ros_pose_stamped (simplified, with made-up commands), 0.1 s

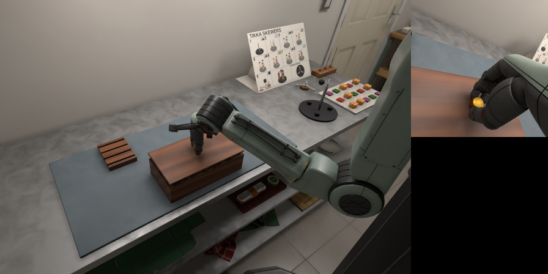R 481 -142 128, 6 -4 -100, 42 -91 6, 16, tips 19 36 149, 31 71 150, 8 72 149, -14 51 68. Base. Camera 255 468 704, 24 -73 -64, -94 -35 5
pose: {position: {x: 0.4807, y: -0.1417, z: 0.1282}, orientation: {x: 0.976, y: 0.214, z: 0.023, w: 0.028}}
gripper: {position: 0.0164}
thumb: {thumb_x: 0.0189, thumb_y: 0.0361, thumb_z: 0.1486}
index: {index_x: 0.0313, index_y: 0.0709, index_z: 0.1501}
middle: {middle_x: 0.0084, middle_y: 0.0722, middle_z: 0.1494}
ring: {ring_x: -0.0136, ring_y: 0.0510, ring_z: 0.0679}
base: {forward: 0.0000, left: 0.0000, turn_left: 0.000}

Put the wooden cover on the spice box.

pose: {position: {x: 0.4799, y: -0.1411, z: 0.1240}, orientation: {x: 0.976, y: 0.214, z: 0.023, w: 0.028}}
gripper: {position: 0.0013}
thumb: {thumb_x: 0.0234, thumb_y: 0.0679, thumb_z: 0.1361}
index: {index_x: 0.0277, index_y: 0.0539, index_z: 0.1436}
middle: {middle_x: 0.0074, middle_y: 0.0577, middle_z: 0.1426}
ring: {ring_x: -0.0136, ring_y: 0.0520, ring_z: 0.0669}
